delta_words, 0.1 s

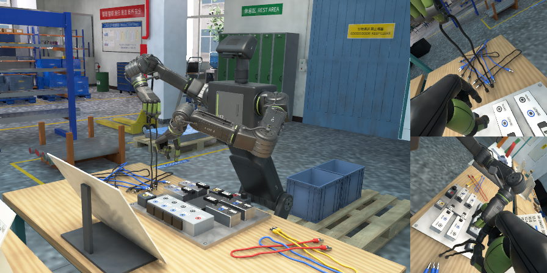R -209 288 1528, 1 100 1, 68 0 -73, 0, tips 18 36 106, 19 53 108, 6 45 63, -10 43 56, -22 41 51. L -118 417 1417, 11 98 13, 77 0 -64, 15, tips 15 -26 124, 16 -68 125, 6 -44 74, -10 -40 66, -21 -39 60. Base. Camera 612, 1 23 97, 100 -3 0

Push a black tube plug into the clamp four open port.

R right 31 down 19 away 27 ccw 1t500506497i502493496m500500501r500500500l500500500 L left 20 down 19 away 10 tipaway 3 ccw 2 tipright 3 open 1t500500500i500500500m500500500r500500500l500500500 B500500500
